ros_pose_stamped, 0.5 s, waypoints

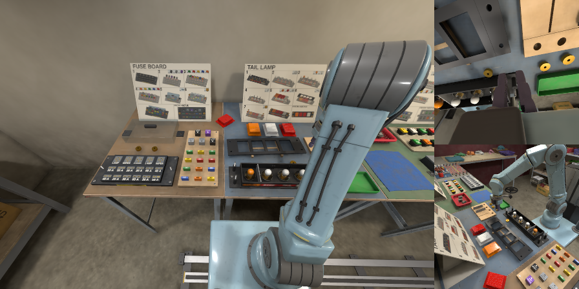R 443 -213 94, 0 1 -100, 0 -100 -1, 15. Base. Camera 18 186 575, 66 1 -76, 2 -100 0
pose: {position: {x: 0.4431, y: -0.2129, z: 0.0944}, orientation: {x: -1.000, y: 0.000, z: 0.002, w: 0.003}}
gripper: {position: 0.0150}
base: {forward: 0.0000, left: 0.0000, turn_left: 0.000}

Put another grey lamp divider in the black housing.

pose: {position: {x: 0.5093, y: -0.3481, z: 0.0764}, orientation: {x: -1.000, y: 0.000, z: 0.000, w: 0.002}}
base: {forward: 0.0000, left: -0.0002, turn_left: 0.000}
